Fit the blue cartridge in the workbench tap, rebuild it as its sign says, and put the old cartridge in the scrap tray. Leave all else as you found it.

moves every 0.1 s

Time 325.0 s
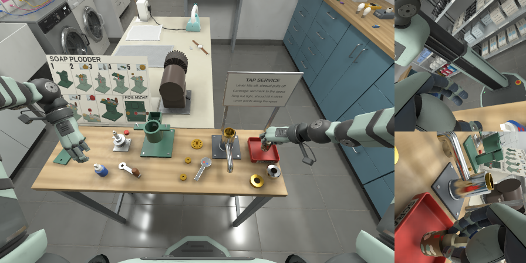C553 R570642338509594532404500527014t512525604i521552606m504552605r491536547e598538280 L410620312505600494445508583035t513484605i520437605m505437605r492466556e415534283 E500553

R500515499t502519494i497488496m501491496 L501516497506514504500
R500509499t501508498i499495499m500496499 L501515498505511503500
R500504499t500500499i500501500m499500500 L500514498503508502500
R500502498t500500499m499501500 L499512498502504501500
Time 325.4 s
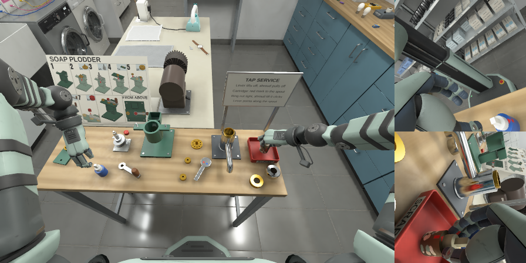C553 R570646338509594533404500527017t512523604i521553606m504553605r491536547e598542282 L410627312500600500459500591035t513484605i520437605m505437605r492466556e427535290 E500553

Ri500501500m500501500 L499509499
Rt501500500i500501500m500501500 L500505499500500500500
Rt500498501i500502500m500502500
Rt501495500i500507499m500507499r500499502
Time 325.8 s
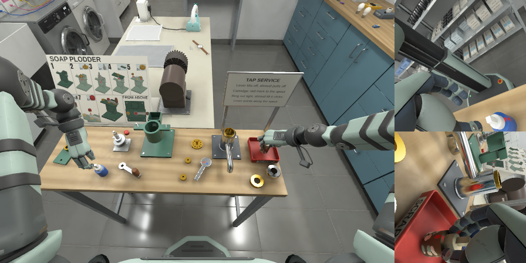C553 R570646338509594532404500527020t512522604i521554606m504555605r491536547e598542282 L410629312500600500459500591035t513484605i520437605m505437605r492466556e428536291 E500553

Rt501492500i500512499m501509500r500499504
Rt501491500i499515499m501510500r500499504
Rt500494500i499507500m501506500r501499505
Ri499501500r501499504 L499500498
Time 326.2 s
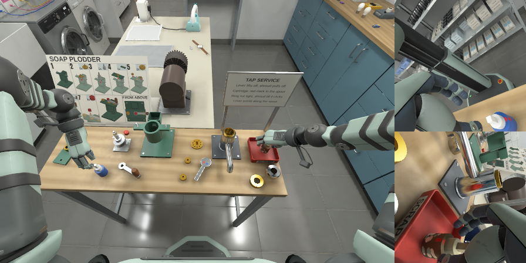C553 R570646338509594532404500527041t513513604i520568605m505566605r492534552e598542282 L410628312500600500459500591035t513484605i520437605m505437605r492466556e428536291 E500553

R499498499r500499504 L498500498
hold
Ri500499500
hold
hold
